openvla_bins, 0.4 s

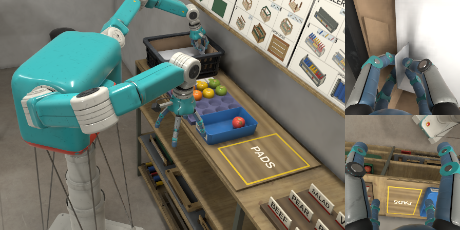R 24 43 1213, -4 82 57, 25 -54 80, 126, tips 0 -73 123, 72 0 123, 0 72 123, -72 0 123. L 154 -353 2095, 28 71 64, -36 70 -62, 7, tips 0 9 124, 15 0 123, 0 -11 124, -15 0 123. Base. Camera 1011, 4 -82 -57

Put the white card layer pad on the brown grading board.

128 128 128 128 128 128 255 128 128 128 128 128 128 128 128 128 128 128 128 128 128 128 128 128 128 9 128 130 128 123 128 128 128 126 128 133 128 128 128 128 128
